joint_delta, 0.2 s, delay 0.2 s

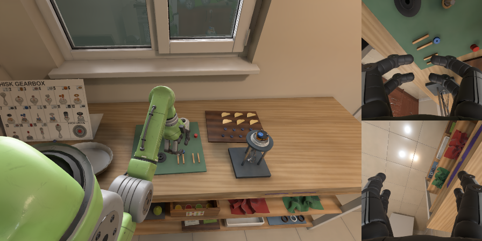R joints 30 0 95 22 108 162 28, 473 -425 185, 0 0 -100, 64 77 0, 126, tips 18 -74 147, 18 74 147, -18 74 147, -18 -74 147. L joints 15 -20 89 45 83 -156 -119, 477 238 104, 2 -26 -97, 100 4 1, 27, tips 18 21 131, 18 -21 131, -18 -21 130, -18 21 130. Torso joints 697. Base. Head 28 46. Camera 104 37 706, 61 33 -72, 47 -88 0

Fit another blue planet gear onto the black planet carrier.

R500500499501500500501500 L611382514567552414331501t500500500i500500500m500500500r500500500 B500500500
